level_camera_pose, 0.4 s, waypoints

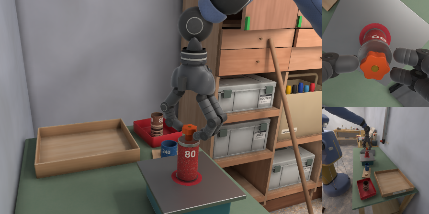R 78 302 652, 1 100 0, 77 0 -64, 43, tips 0 -34 158, 15 32 160, -15 32 160. Camera 1338, 1 34 94, 100 -2 0
R520575413501600500577500436043t500500500i500500500m500500500

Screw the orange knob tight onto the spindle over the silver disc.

R520575413501600501599499514043t500499500
